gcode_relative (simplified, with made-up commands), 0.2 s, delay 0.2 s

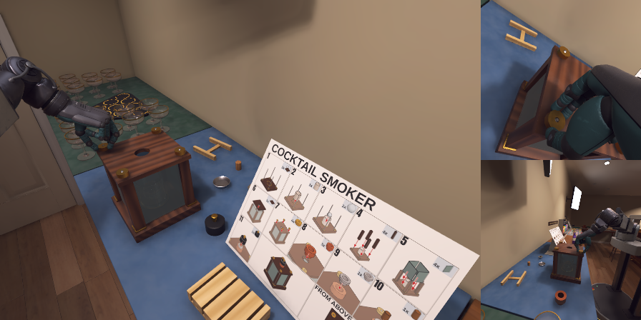R 641 395 1081, 0 1 -100, 87 -49 0, 20, tips 15 29 122, 24 64 123, 5 64 122, -8 28 66, -17 30 57. Base. Camera 366 -294 1457, 65 52 -56, 61 -79 -2

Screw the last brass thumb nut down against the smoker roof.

G91 G1 X-0.1 Y-1.0 Z-0.1 A0.0 B-0.1 C-19.0 S5.3
